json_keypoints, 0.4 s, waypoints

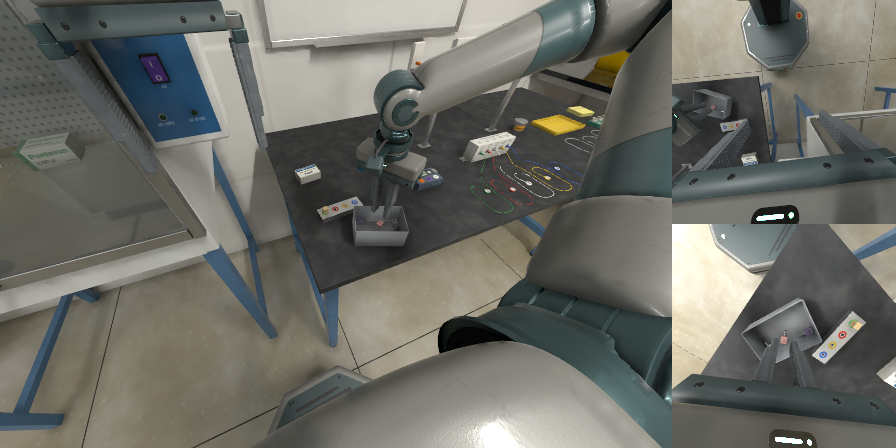R 436 -306 83, 4 -8 -100, 89 46 0, 22. L 442 3 322, 0 0 -100, 0 100 0, 128. Camera 125 -35 479, 60 -28 -75, -43 -90 0
{"right": {"points": [431.2, -297.1, 202.2, 417.5, -316.1, 82.6, 454.7, -296.9, 82.6]}, "left": {"points": [442.5, 3.0, 441.6, 442.2, 77.2, 321.8, 442.3, -70.8, 321.5]}}

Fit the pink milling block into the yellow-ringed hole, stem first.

{"right": {"points": [434.9, -301.8, 138.5, 420.6, -320.1, 19.0, 458.2, -301.9, 19.0]}, "left": {"points": [442.1, 3.0, 441.7, 441.9, 77.1, 321.7, 442.0, -70.9, 321.6]}}
